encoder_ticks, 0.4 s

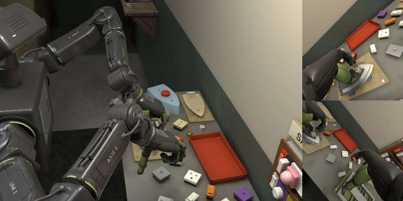R joints 123 69 -100 126 88 -71 41, 416 -226 156, 1 -1 -100, 94 34 0, 96, tips 15 -12 123, 23 106 124, 6 106 125, -10 40 66, -21 39 60. L joints 118 20 -108 117 72 -75 101, 438 16 82, 0 0 -100, -100 0 0, 32, tips 15 -23 125, 24 -70 126, 7 -70 125, -10 -40 66, -21 -39 59. Torso joints 269. Base. Camera 271 -856 782, 15 82 -55, 99 -16 3
3448,2830,906,3485,3047,1244,2509,96,15,-12,123,23,106,124,6,106,125,-10,40,66,-21,39,60,3388,2281,815,3385,2865,1191,3194,32,15,-23,125,24,-70,126,7,-70,125,-10,-40,66,-21,-39,59,269,0,0,2048

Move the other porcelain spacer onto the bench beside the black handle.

3447,2830,905,3486,3046,1245,2509,96,15,-12,123,23,106,124,5,106,125,-10,40,67,-21,39,60,3375,2274,792,3392,2839,1204,3219,32,15,-24,125,24,-70,126,7,-71,125,-10,-40,66,-21,-39,59,270,0,0,2048
